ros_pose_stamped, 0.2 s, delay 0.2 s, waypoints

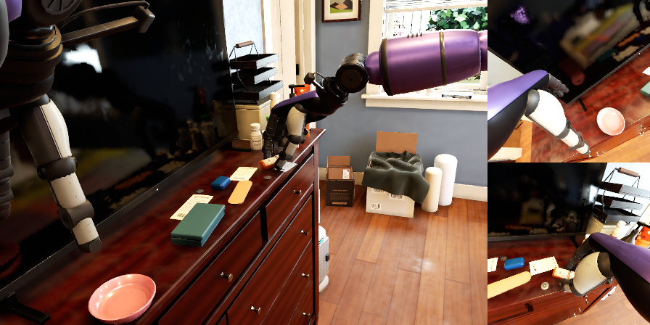R 699 -825 31, 28 33 -90, 82 -56 5, 16, tips 26 53 218, 27 114 219, 11 76 130, -17 71 115, -37 68 104. L 738 -110 209, 0 0 -100, -100 0 0, 168, tips 26 19 216, 37 -182 218, 7 -183 219, -22 -184 213, -49 -181 180. Camera 263 145 452, 45 -81 -37, -89 -46 -8
right_pose: {position: {x: 0.6993, y: -0.8252, z: 0.0308}, orientation: {x: -0.860, y: -0.459, z: -0.208, w: 0.081}}
right_gripper: {position: 0.0164}
right_thumb: {thumb_x: 0.0260, thumb_y: 0.0525, thumb_z: 0.2179}
right_index: {index_x: 0.0267, index_y: 0.1138, index_z: 0.2195}
right_middle: {middle_x: 0.0112, middle_y: 0.0763, middle_z: 0.1302}
right_ring: {ring_x: -0.0171, ring_y: 0.0705, ring_z: 0.1153}
right_little: {little_x: -0.0370, little_y: 0.0682, little_z: 0.1041}
left_pose: {position: {x: 0.7378, y: -0.1103, z: 0.2088}, orientation: {x: -0.707, y: 0.707, z: 0.000, w: 0.000}}
left_gripper: {position: 0.1680}
left_thumb: {thumb_x: 0.0264, thumb_y: 0.0185, thumb_z: 0.2162}
left_index: {index_x: 0.0368, index_y: -0.1825, index_z: 0.2183}
left_middle: {middle_x: 0.0070, middle_y: -0.1830, middle_z: 0.2192}
left_ring: {ring_x: -0.0219, ring_y: -0.1839, ring_z: 0.2128}
left_little: {little_x: -0.0491, little_y: -0.1808, little_z: 0.1800}

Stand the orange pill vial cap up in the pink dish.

right_pose: {position: {x: 0.6992, y: -0.8253, z: 0.0311}, orientation: {x: -0.859, y: -0.462, z: -0.204, w: 0.081}}
right_gripper: {position: 0.0000}
right_thumb: {thumb_x: 0.0271, thumb_y: 0.0614, thumb_z: 0.2160}
right_index: {index_x: 0.0277, index_y: 0.1044, index_z: 0.2178}
right_middle: {middle_x: 0.0112, middle_y: 0.0754, middle_z: 0.1243}
right_ring: {ring_x: -0.0171, ring_y: 0.0705, ring_z: 0.1103}
right_little: {little_x: -0.0370, little_y: 0.0692, little_z: 0.1001}
left_pose: {position: {x: 0.7374, y: -0.1106, z: 0.2089}, orientation: {x: -0.707, y: 0.707, z: 0.000, w: 0.000}}
